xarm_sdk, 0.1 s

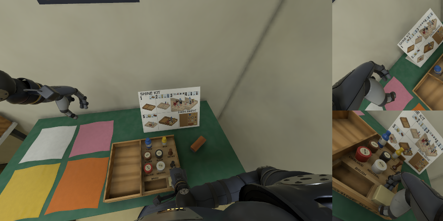R 250 -87 53, 0 -3 -100, 100 -6 0, 46, tips 15 14 125, 24 75 125, 7 75 125, -10 43 56, -22 42 51. L 486 245 422, 0 0 -100, -94 34 0, 36, tips 15 -21 125, 24 -72 125, 6 -72 126, -10 -40 66, -21 -39 59. Base. Head -12 49. Camera 127 -16 761, 65 -14 -75, -21 -98 0
right.set_servo_cartesian([249.9, -87.3, 52.5, 179.9, 1.4, 86.3])
right.set_gripper_position(407)
right.move_thumb(15.2, 14.1, 124.6)
right.move_index(24.2, 75.0, 125.4)
right.move_middle(6.7, 75.1, 125.5)
right.move_ring(-10.0, 43.2, 55.6)
right.move_little(-21.8, 41.6, 50.7)
left.set_servo_cartesian([486.5, 245.2, 422.1, 179.7, 0.1, -109.8])
left.set_gripper_position(320)
left.move_thumb(15.3, -21.2, 124.8)
left.move_index(23.5, -72.1, 125.3)
left.move_middle(5.8, -72.5, 125.7)
left.move_ring(-10.1, -40.2, 65.9)
left.move_little(-21.1, -39.0, 59.2)
base.move(0.0, 0.0, 0.0)
head.move(-12.2, 48.7)

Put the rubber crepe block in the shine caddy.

right.set_gripper_position(473)
right.move_thumb(15.3, 12.2, 124.6)
right.move_index(24.2, 80.1, 125.4)
right.move_middle(6.6, 80.2, 125.4)
right.move_ring(-10.0, 41.2, 59.6)
right.move_little(-21.8, 40.6, 54.2)
left.set_servo_cartesian([486.6, 245.0, 422.2, 179.7, 0.1, -109.8])
left.move_thumb(15.4, -21.2, 124.8)
left.move_ring(-10.2, -40.3, 66.1)
left.move_little(-20.7, -39.0, 59.2)
